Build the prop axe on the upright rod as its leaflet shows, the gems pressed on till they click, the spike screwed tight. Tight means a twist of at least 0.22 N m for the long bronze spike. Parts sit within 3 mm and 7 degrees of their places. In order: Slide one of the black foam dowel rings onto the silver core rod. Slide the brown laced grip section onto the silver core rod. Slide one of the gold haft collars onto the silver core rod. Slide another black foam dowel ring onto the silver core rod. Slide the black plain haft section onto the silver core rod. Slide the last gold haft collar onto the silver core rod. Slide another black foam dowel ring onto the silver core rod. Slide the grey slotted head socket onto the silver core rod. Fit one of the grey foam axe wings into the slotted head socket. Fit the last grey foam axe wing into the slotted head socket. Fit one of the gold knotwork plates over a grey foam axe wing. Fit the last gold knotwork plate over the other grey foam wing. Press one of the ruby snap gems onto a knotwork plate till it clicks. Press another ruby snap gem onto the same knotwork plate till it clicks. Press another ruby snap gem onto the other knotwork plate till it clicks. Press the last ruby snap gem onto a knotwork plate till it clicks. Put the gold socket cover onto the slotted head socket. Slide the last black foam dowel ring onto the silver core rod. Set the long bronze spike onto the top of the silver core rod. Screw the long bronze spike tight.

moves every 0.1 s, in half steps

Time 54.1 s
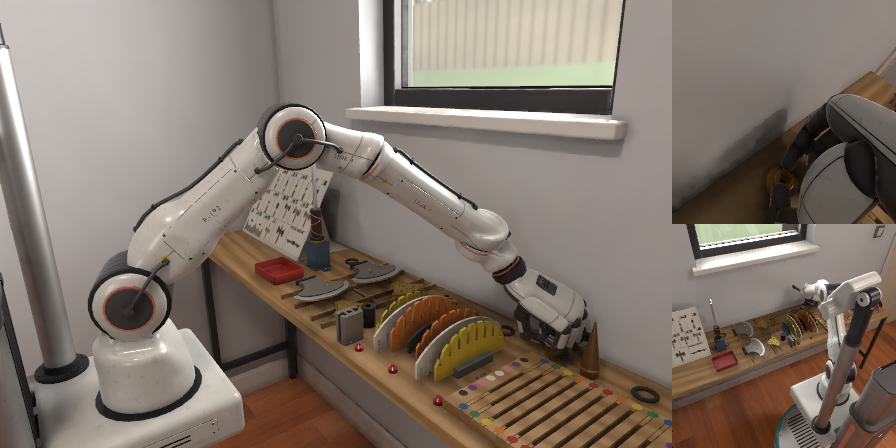C516 R605632468512597519586499448008t524545655i525586657m509562594r486558584l469558576e481517444

R498470499
R498464499
R498466499
R500478500
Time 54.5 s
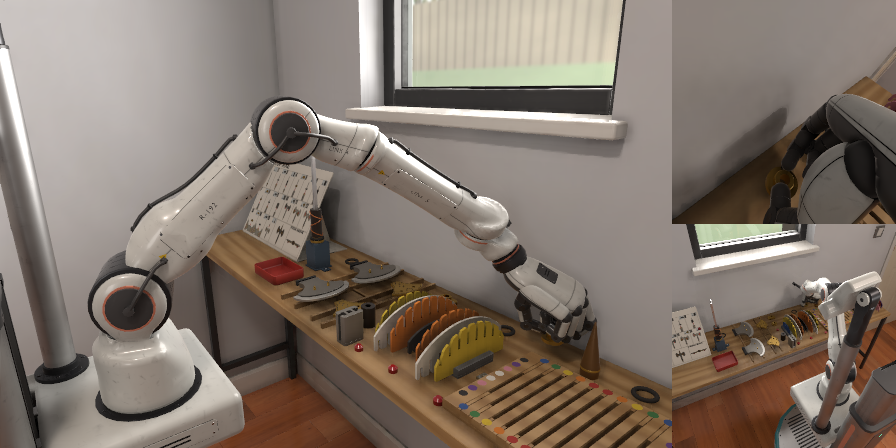C516 R605626468512597519586499448008t524545655i525586657m509563594r486559584l470558576e479514443

R500490500
hold
hold
R490494505500498500500
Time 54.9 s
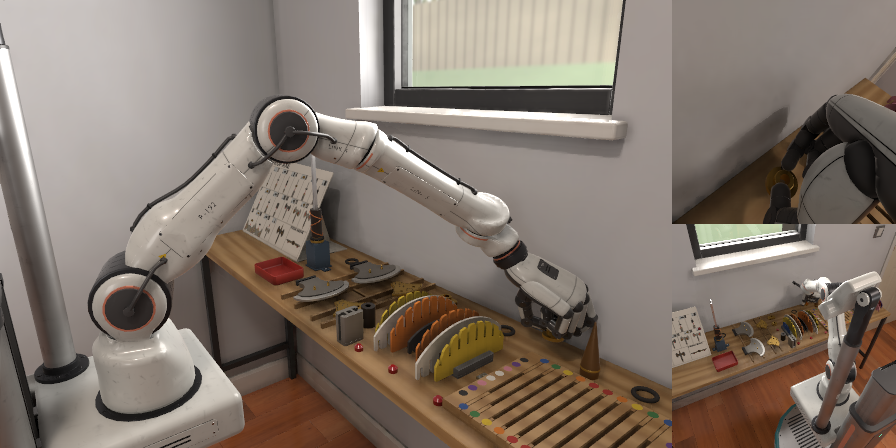C516 R605624468512597519586499449008t524545655i525586657m509563594r486559584l470558576e479514443

R484488513500496500500
R472476526500494500500
R462468538500490500500
R446460551500486500500l500500501
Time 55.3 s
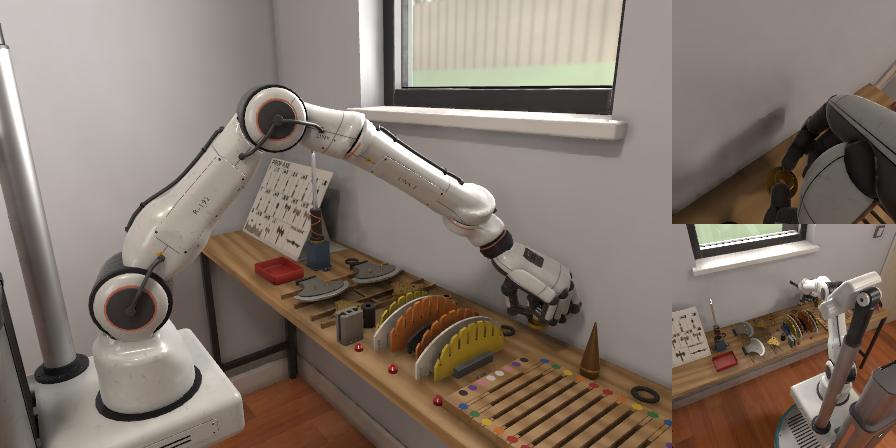C516 R598619475511597520589499454008t524545655i525586657m509563594r486559584l470558576e474510444

R436454561502482501500t501504499r499501499
R432448566502482501500
R434450564500482503500m500500499l501500499
R432450566500480503500t500505498i500496498m500500498r500500498l501500498
